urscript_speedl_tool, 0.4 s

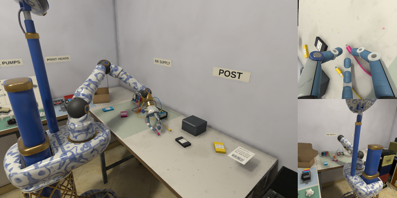R 51 561 951, 28 74 -62, -29 68 67, 21, tips 0 -21 146, 15 9 147, -15 9 147. Base. Camera 602, 0 36 93, 100 0 0

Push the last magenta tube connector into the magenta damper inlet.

speedl(in_tool([-0.004, 0.029, -0.031, 0.07, -0.02, -0.02]), a=5)
rq_move(216)
set_thumb([0.000, 0.000, 0.000])
set_index([0.000, 0.000, 0.000])
set_middle([0.000, 0.000, 0.000])
set_base([0.000, 0.000, 0.000])
